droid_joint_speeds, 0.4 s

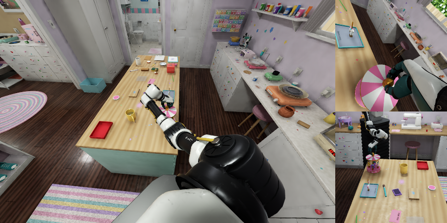R joints 36 17 60 -24 -98 89, 501 -481 200, 0 1 -100, -22 -98 -1, 19, tips 16 28 124, 24 61 125, 6 63 126, -10 40 62, -21 40 55. Torso joints 458. Base. Head -44 47. Camera 49 -58 803, 50 -47 -73, -69 -72 0

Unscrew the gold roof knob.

[-0.65, 0.41, 0.93, 0.94, 0.74, -1.63, 0.96, 0.000, 0.006, -0.003, -0.001, -0.003, -0.002, 0.001, -0.003, 0.000, 0.000, 0.000, -0.007, -0.002, 0.000, -0.004, 0.000, 0.000, 0.000, 0.000, 0.00, 0.00]
